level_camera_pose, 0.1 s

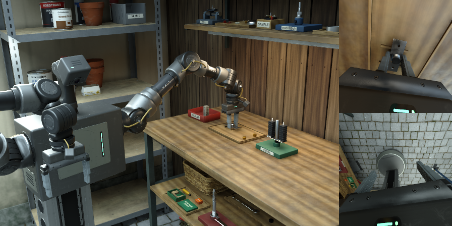R -318 523 973, 0 100 0, -76 0 -65, 110. L 303 654 1805, 0 100 0, -87 0 -50, 30. Base. Camera 679, -1 30 95, 100 4 0
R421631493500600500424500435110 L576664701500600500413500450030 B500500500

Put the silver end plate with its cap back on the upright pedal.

L576661701500600500413500450000
